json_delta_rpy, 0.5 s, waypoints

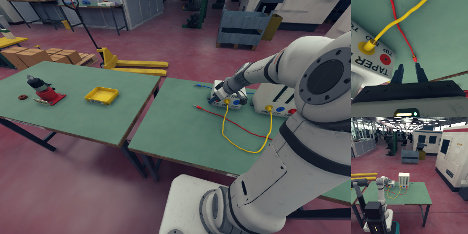R 533 97 876, 26 40 -88, -85 52 -1, 32. Base. Camera -1 170 1308, 63 17 -76, 26 -97 0

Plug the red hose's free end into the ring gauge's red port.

{"arm": {"position": {"x": 9.6, "y": 41.9, "z": -8.0}, "rotation": {"roll": 0.3, "pitch": 0.2, "yaw": 5.7}}, "base": {"forward": -0.2, "left": 0.1, "turn_left": 0.0}}
